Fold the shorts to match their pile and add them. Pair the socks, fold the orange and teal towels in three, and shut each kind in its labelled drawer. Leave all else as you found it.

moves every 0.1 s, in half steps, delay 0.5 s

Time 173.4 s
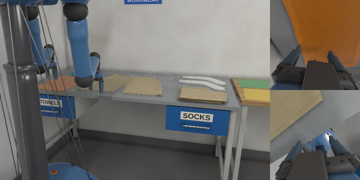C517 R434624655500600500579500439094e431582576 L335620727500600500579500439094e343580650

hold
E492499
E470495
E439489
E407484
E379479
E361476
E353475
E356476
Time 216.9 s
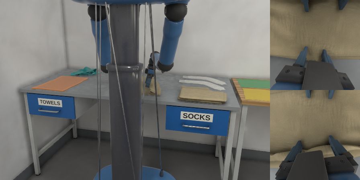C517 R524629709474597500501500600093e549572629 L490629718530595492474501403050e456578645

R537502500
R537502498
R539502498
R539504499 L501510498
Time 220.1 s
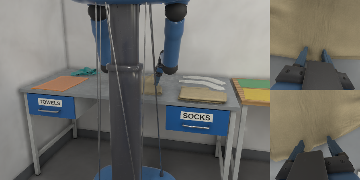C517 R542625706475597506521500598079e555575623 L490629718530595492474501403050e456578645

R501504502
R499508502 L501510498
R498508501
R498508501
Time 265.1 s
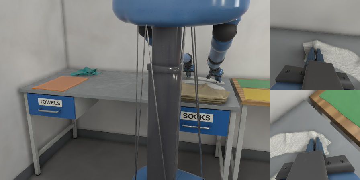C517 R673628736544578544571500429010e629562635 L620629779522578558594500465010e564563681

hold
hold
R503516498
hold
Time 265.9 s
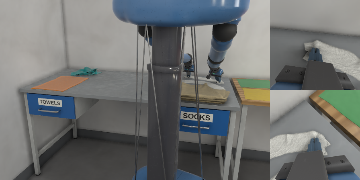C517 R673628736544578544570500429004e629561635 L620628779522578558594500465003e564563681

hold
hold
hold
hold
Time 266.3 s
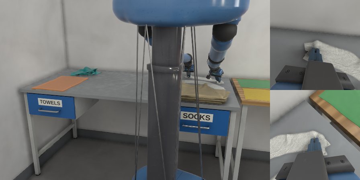C517 R673628736544578544570500429004e629561636 L620628779522578558594500465003e564563681

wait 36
R501502494497500502500 L499500498498498501500
R499486491495502503500 L498484494497498502500
R497466488497504502500 L501466487497498502500
R492452484497504502500 L501452480498496501500
R489454476497504502500 L500450474498496501500
R490458473497504502500 L501456471496496500500
R490468473497506502500 L501468468
R490472473497508502500 L502474466497496502500
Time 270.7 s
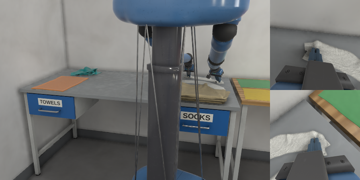C517 R673628735543579542570500428004e629564634 L620627778521579557594500466003e563565680

R489476464497508502500 L499478458497494502500
R489478460499508503500 L498478452497494502500
R486486456498510504500 L496484450496494500500
R485490458497510502500 L493490452496496500500
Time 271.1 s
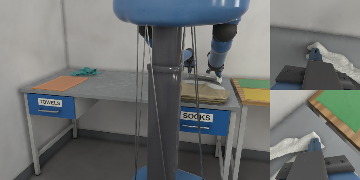C517 R671619731543581540568500427004e627571629 L621618774519581556595500468003e563571675

R484498460497508502500 L489500457497496502500
R483508463496504505500 L487508461497496502500
R483516466496504505500 L485516462496496500500
R481522467496504505500 L483522463496498500500
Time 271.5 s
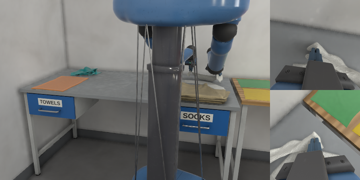C517 R669612723544583536563500423004e626577625 L620612764516583554596500472003e562577670

R478530466496504505500 L481530467497498502500
R477536467496504505500 L478536469497496502500
R475544468496504505500 L473544470496496500500
R476548470496504505500 L473548472496498500500
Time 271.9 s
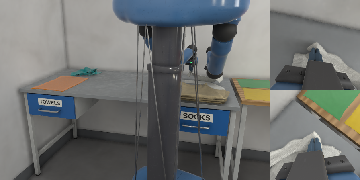C517 R665612714543585531559500419004e624582620 L618611754513584552597500475003e560582664

R480542477498504504500 L477542479496498500500
R486530485 L484530486
R493514493498502501500 L492516495
hold
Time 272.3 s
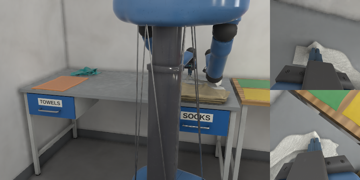C517 R660618706541587527556500417004e622587615 L614618746511586550597500477003e556588658

R500502500
hold
hold
L499500498
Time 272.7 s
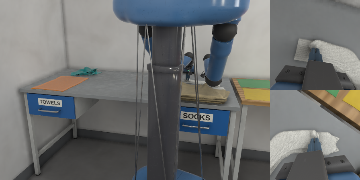C517 R656626702539589525554500416004e620591610 L609626742511587548598500479003e552593654

hold
R499500498 L500502496
R494502494 L497502492
R495504492500500500505 L496502491500500500505
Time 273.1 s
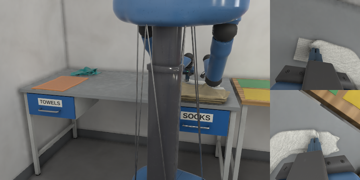C517 R656627701539589524554499416004e619591610 L609627741511587548598500479003e552593654

R499502491 L494502494
R502502492500500500515 L492502498500500500516
R506502491 L489502502
R508500490500500500522 L488500503500500500523
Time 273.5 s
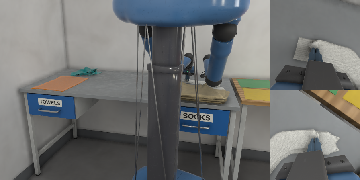C517 R656627701539589524554499416004e619591610 L609628741511587548598500479003e551593653

R508500490 L486498504
R507500488500500500512 L486498504500498500512
R507498488 L488500503
R508498490500500500513 L489500502500500500512
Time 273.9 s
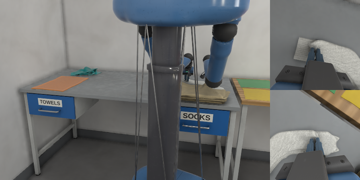C517 R655628699539589524554499416016e619592608 L607628740511587548598500479016e550594652

R508500490 L488500503
R507500488500500500512 L488500503500500500512
R507500488 L487500501
R505500490500500500505 L488498500500500500506
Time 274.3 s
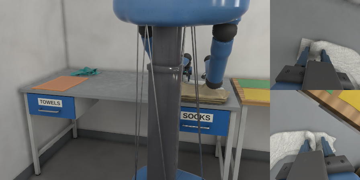C517 R657628697539589524554499416043e619593606 L604628740510587548598500479044e549595652

R505498492 L491498501
hold
L498500501
hold
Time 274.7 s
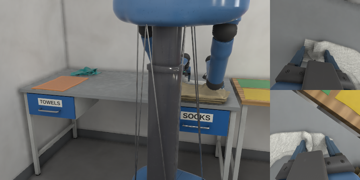C517 R659628694539589524554499416069e620594604 L602628741511587548598500479068e547595652

L500500500
R501492497 L498494497
R502480496 L496484493
R503466493 L491472489
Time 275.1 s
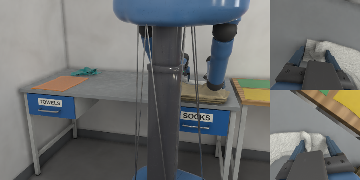C517 R659628693539589524554499416074e620595603 L600628741511587548598500479074e546596651

R505452492 L487460487
R505444490 L484456486
R505444490 L483456485
R505452492 L486462485
R504464495 L489472490
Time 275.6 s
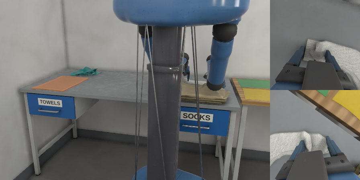C517 R660626693539589524554499416074e620595603 L599626741510587548598500479074e546596651

R502478496 L494482494
hold
R500498500
hold
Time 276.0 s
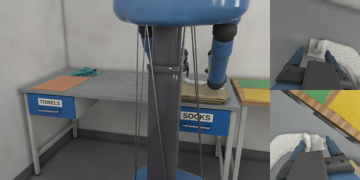C517 R661614691539589525554500416074e621594605 L596617738511587548598500479074e545597650

hold
R506496494502492499496 L496494493500506500496
R516492488503482498490 L493486485503514501489
R525486479505476497500 L490480480504520500500
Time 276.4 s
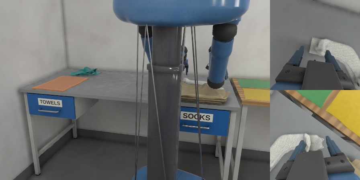C517 R661609690539589524554499416074e622593606 L595613736511587548598500479074e545597650

R529482474505470497490 L488478474503524498489
R533482474504466495500 L487476473503524498500
R532484475506466494493 L487476473505524497494
R532484475507468496500 L487478473505526497500
R530484473505468497493 L487476473504526500493
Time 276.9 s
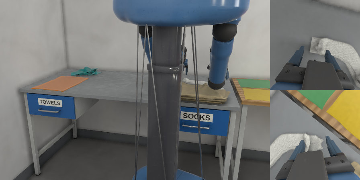C517 R663608689538588528559500420067e623594604 L594612735513587548597500474067e544597649

R530482473505468497500 L487476473504526500500
R530484473505468497497 L487478473503524498497
R523486480505476497500 L489482479503520498500
R515490486502484496500 L493488485502514499500
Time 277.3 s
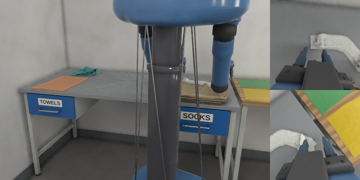C517 R670604683532586540577500437050e626597597 L591606729523585548590499457050e540600645

R507496493501492497500 L496494493
L499498498
R500500500 L500500500500500500500
hold
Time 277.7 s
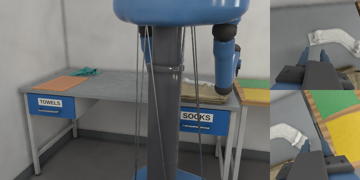C517 R677601677523583551591501458040e630599591 L588601723534583545580500440040e536602642

hold
B499504501
B497510503
B495517506
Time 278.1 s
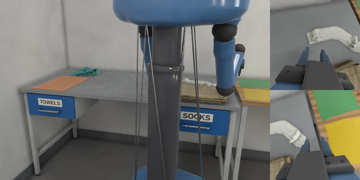C517 R679600675521582554594499465040e631599590 L587600721537582543576500435040e535602642

B494523509
B492529511
B490535512
B489540513
B487544515
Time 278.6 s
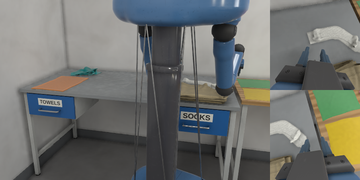C517 R677600676520582554594500465040e629599591 L586600721537582544576501435040e532602642

B486548517
B485551518
B485553519
B484553519
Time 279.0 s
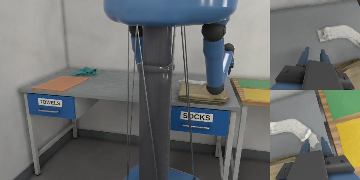C517 R661600684519582554595500468040e616599597 L568600726535582545578500438040e518602645

B484554519
B485553519
B485552519
B485550518
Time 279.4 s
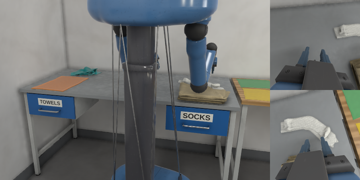C517 R633600695516582555596500473040e594599606 L539600733533582547581500442040e493602649

B486548517
B488544516
B489539514
B490534512
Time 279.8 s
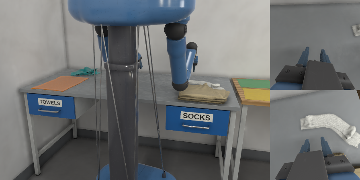C517 R602600707513582556598499479040e567599615 L505600738530582548585500447040e464602652

B492528510
L504498499 B494522508
B496516505
B497510503
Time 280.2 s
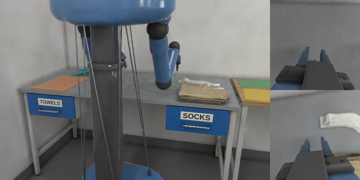C517 R572599715510582557599499484040e543599622 L474600741528582550587500451040e438602654

B499505502
B501506502
B502514504
B502524507
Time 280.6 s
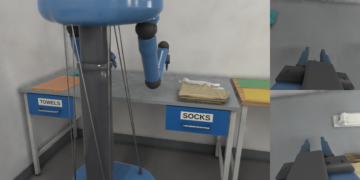C517 R556599719508582557599499487040e529599625 L457600742526582551589500454040e423602654

B502534510
B503542512
B504549514
B505554515
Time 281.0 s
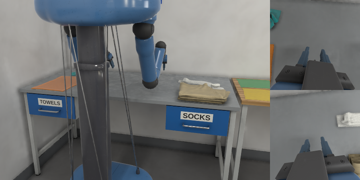C517 R551600721507582557599500488040e525599627 L452599743526582551589500455040e419602654

B505558516
B505561517
B505564519
B505565519
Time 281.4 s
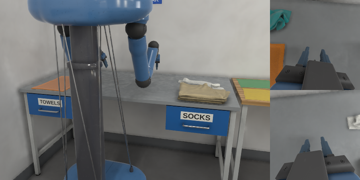C517 R534600729506582557600500491040e511599634 L434600748524582552590501457040e404602658

B505565519
B505564518
B504560517
B504555516
